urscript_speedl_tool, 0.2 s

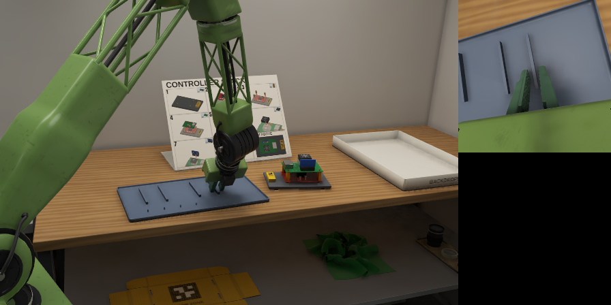R -28 574 1303, -22 80 56, 93 0 37, 18. Base. Camera 1402, 1 33 94, 100 -2 0

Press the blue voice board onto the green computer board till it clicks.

speedl(in_tool([0.000, -0.002, 0.000, 0.00, 0.00, 0.00]), a=5)
rq_move(255)
set_base([0.000, 0.000, 0.00])
